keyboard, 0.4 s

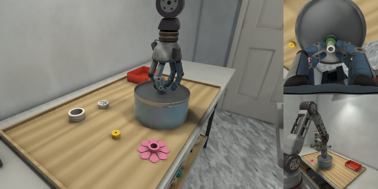R 84 229 537, 1 100 0, 88 -1 48, 27, tips 18 -21 147, 18 22 146, -18 21 147, -18 -21 147. Base. Camera 362, 1 44 90, 100 -1 0

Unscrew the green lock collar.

> a1 s1 e4 x17 thumb 0 4 -1 index 0 -4 -1 middle 0 -5 -2 ring 0 5 -2
